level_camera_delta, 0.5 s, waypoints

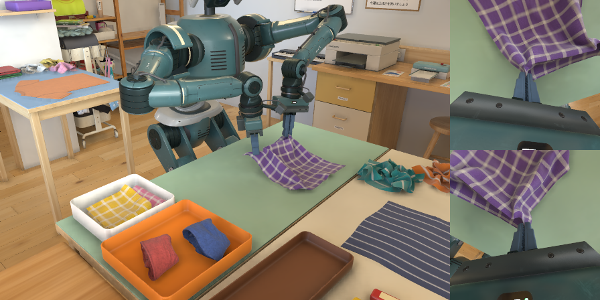R 88 485 1034, 12 99 8, 2 7 -100, 2. L 202 483 1161, -5 99 -13, -96 -8 -26, 2. Base. Camera 565, 0 42 91, 100 1 0

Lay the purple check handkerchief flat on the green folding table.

R445555553500499500501 L445555553500500500502 B500500500
